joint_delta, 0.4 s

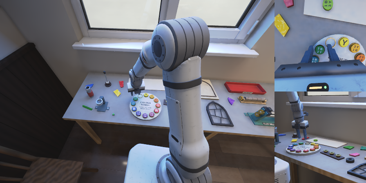R joints -30 27 118 -5 24 15, 501 244 826, 19 7 -98, 33 -94 0, 41. Torso joints 414. Camera 0 161 1442, 64 9 -76, 14 -99 0

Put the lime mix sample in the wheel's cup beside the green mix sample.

R551631239555721285500
